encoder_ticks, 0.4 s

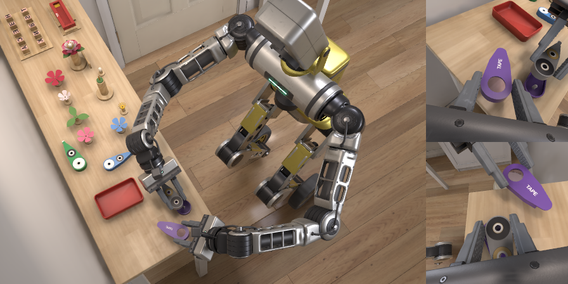R joints 70 15 -50 69 -90 78 -43, 552 36 70, 4 74 -67, 100 -5 1, 37. L joints 60 31 -35 78 -97 75 -35, 599 122 71, 34 -71 -62, -90 -44 0, 44. Torso joints 242. Base. Camera 756 411 1272, -31 -33 -89, -75 67 1
2846,2214,1478,2838,1026,2930,1562,37,2726,2399,1654,2939,949,2902,1647,44,242,0,0,2048

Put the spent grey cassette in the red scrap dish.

2845,2295,1445,2971,826,2812,1936,31,2726,2399,1653,2939,949,2902,1647,34,242,0,0,2048
